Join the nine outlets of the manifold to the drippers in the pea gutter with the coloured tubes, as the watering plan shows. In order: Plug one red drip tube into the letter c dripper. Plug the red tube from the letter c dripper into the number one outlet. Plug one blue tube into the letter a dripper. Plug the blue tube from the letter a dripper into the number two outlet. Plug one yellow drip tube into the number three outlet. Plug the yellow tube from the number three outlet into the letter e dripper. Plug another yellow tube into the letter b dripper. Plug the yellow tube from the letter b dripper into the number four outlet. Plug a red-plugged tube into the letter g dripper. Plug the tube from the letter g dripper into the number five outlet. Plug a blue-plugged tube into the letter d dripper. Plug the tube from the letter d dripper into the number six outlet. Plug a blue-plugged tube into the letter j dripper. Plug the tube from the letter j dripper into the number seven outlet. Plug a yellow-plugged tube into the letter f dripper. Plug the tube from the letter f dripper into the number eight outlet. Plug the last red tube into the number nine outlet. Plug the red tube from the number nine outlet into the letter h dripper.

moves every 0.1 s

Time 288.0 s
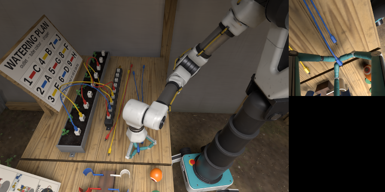C549 R491696332500600493550494414013t500489666i512507667m489505667e550630406

R496487509504492510500i489494494m509496495
R493479515506488516500
R490472521508484520500t500505498m509498496
R487467526509481524500i489493494
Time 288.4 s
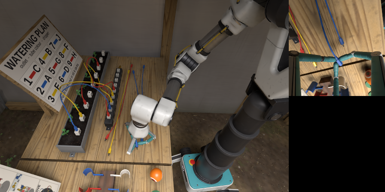C549 R487690337484599499561509421010t500490665i512508667m491502666e550629412

R485462529510479526500
R485459532510478527500t500505497
R484457533510477527500
R482457535510477527500
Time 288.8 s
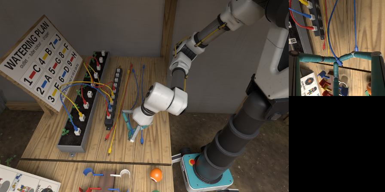C549 R481679346459591502571532437009t500491665i512508667m491502666e550624426

R480459537511478526500
R475464540512481524500
R470470543514484522500
R465476546515486521500
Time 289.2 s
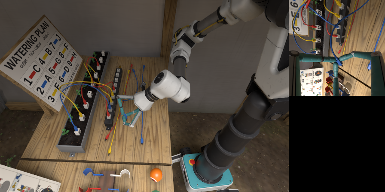C549 R471665361435576501569561461009t500491665i512508667m491502666e551616442

R461479549516487520500
R460481551517488519500
R459481551517488518500
R460481551518488517500
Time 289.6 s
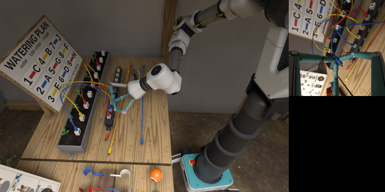C549 R457659377420560504559579482009t500491665i512508667m491502666e552607454

R459481551519487516500
R460482551520487515500
R459483550520487514500
R458491546521489513500
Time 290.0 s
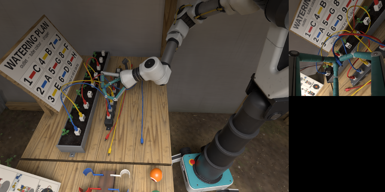C549 R443652393411546504546588508009t500491665i512508667m491502666e553598463

R457501540522491511500
R457514532522494509500
R458522524521497507500
R463527517518498505500
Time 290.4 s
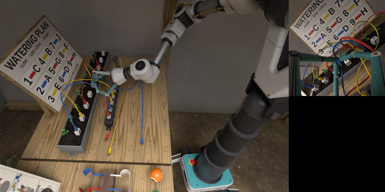C549 R429656404407536508537588531009t500491665i512508667m491502666e551597463

R468527511514499504500
R475524508509500503500
R481520505505500502500
R488513503
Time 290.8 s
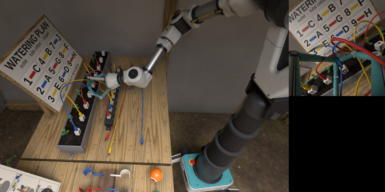C549 R421664407406533511534585540009t500491664i512508667m491502666e547601456

hold
hold
hold
hold
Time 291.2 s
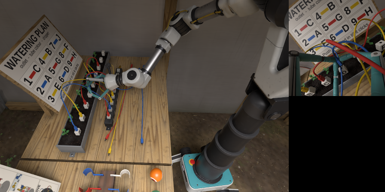C549 R420665407406533511534585540009t500491664i512508667m491502666e546602455

hold
hold
hold
hold
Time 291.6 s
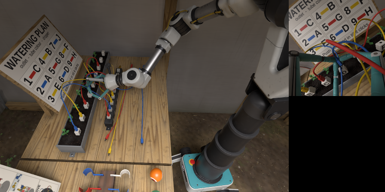C549 R420665407406533511534585540009t500491664i512508667m491502666e546602455

hold
hold
R501493499501500498500
R500487499501499497500
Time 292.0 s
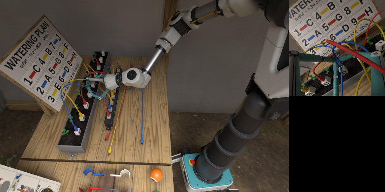C549 R420665407406533511535584541009t500491664i512508667m491502666e546602455

R500479498502499495500
R499475498502499494500
R499471497503499493500
R500471496502499492500
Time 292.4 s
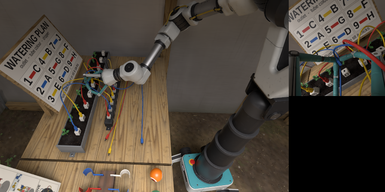C549 R419658407409539511540581543009t500491664i512508667m491502666e545598458

R498475492502499494500
R497484488501499495500
R496498488
R496512490
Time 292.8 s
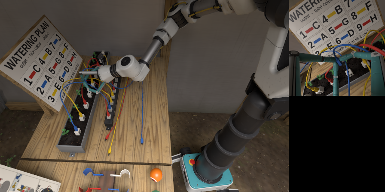C549 R418654404411544510543579544009t500491664i512508667m491502666e543594458

R498521495
R501524499
R504522504
R506519507
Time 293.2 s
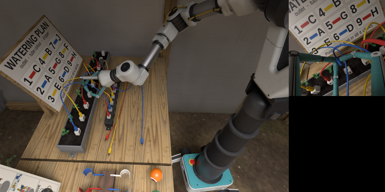C549 R418662404411544510544578544009t500491664i512508667m491502666e543597455

R507514509
R506510509
R505505507
Re500497503
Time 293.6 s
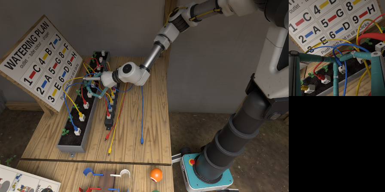C549 R420665407411544510544578544009t500491664i512508667m491502666e544598456

R502500501
hold
hold
hold
R499501494501499500500
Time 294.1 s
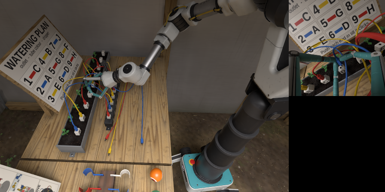C549 R420666407411544510544578544009t500491664i512508667m491502666e544598457

R498503490502499500500t500503499i491493495m507500497
R497505489t500502500i491494496m506500498
R497505492i492494497m505501498
R498505497
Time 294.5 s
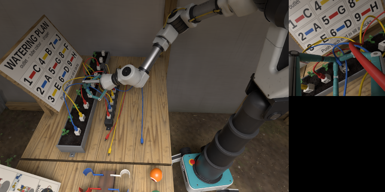C549 R418667405411544510543578546009t500491666i512508668m491502666e543599454

R499504498m505501498
R499504498t500502499
R500504498
R500504499i493494496
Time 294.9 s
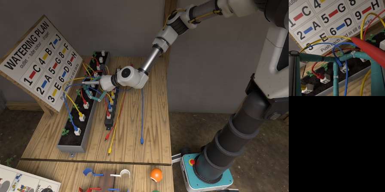C549 R418669404411544510543578546010t500490666i512508668m491502666e542600453

R502502500
R504501500500500501500
R506500499500500502500
R507499499501500503500
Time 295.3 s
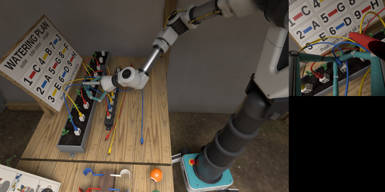C549 R418670404410543510543578546009t500490665i512508668m491501667e543601453

R508499499501500503500
Rt500502500
hold
R502499499500500501500
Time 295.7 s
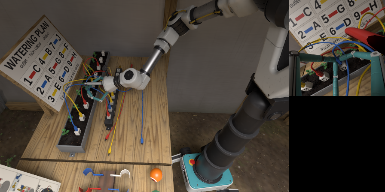C549 R420670404409541511541579546009t500491666i512508668m491501667e544601453

R502499499
hold
hold
hold
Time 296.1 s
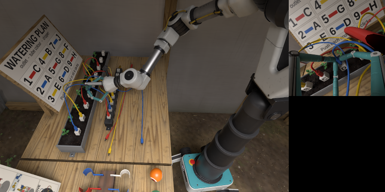C549 R420670404409541511541579546009t500491666i512508668m491501667e544601453

hold
hold
hold
hold
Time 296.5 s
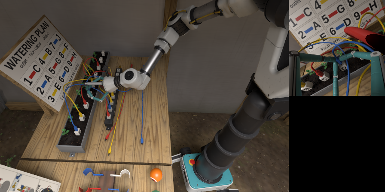C549 R420670404409541511541579546009t500491666i512508668m491501667e544601453

hold
hold
hold
hold
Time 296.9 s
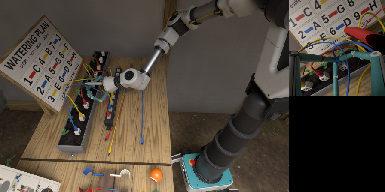C549 R420670404409541511541579546009t500491666i512508668m491501667e544601453

hold
hold
hold
R501500499t500503499i491494495m506501497
